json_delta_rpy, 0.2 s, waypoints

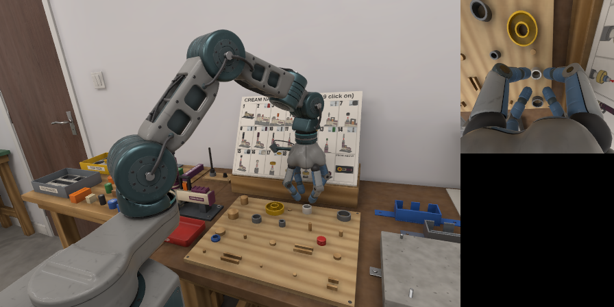R 575 -275 64, 0 0 -100, 58 -82 0, 40, tips 0 -29 158, 29 0 157, 0 29 158, -29 0 157. Base. Camera -156 -351 446, 88 37 -31, 35 -93 -11

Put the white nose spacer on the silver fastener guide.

{"arm": {"position": {"x": -2.9, "y": -0.3, "z": -17.1}, "rotation": {"roll": -0.2, "pitch": 0.1, "yaw": -0.2}, "grip": 0.24, "thumb": {"thumb_x": 0.0, "thumb_y": 0.6, "thumb_z": -0.8}, "index": {"index_x": -0.2, "index_y": 0.0, "index_z": 0.0}, "middle": {"middle_x": 0.0, "middle_y": 0.3, "middle_z": 0.1}, "ring": {"ring_x": -0.3, "ring_y": 0.0, "ring_z": 0.1}}, "base": {"forward": 0.3, "left": 0.0, "turn_left": 0.0}}
